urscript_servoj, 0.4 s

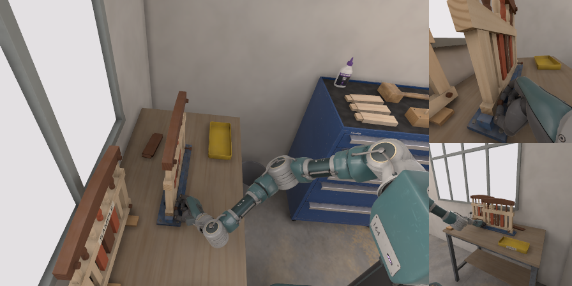R joints 40 26 -68 74 -20 -89 157, 650 -232 31, 74 -17 -65, -1 -97 25, 2, tips 17 34 106, 18 59 108, 7 43 66, -10 40 59, -21 39 53. Torso joints 754. Base. Camera 563 331 951, -4 -72 -70, -100 -3 9
servoj([0.6962, 0.4617, -1.1908, 1.2881, -0.3438, -1.5546, 2.7389])
rq_move(249)
set_thumb([0.017, 0.034, 0.106])
set_index([0.018, 0.059, 0.108])
set_middle([0.007, 0.043, 0.066])
set_ring([-0.010, 0.040, 0.059])
set_little([-0.021, 0.039, 0.053])
set_torso([0.754])
set_base([0.000, 0.000, 0.0000])

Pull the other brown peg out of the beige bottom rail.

servoj([0.6734, 0.4844, -1.1886, 1.3421, -0.3525, -1.5792, 2.7397])
rq_move(255)
set_thumb([0.021, 0.053, 0.094])
set_index([0.023, 0.038, 0.093])
set_middle([0.007, 0.044, 0.063])
set_ring([-0.010, 0.042, 0.056])
set_little([-0.021, 0.040, 0.052])
set_base([0.000, 0.000, 0.0008])
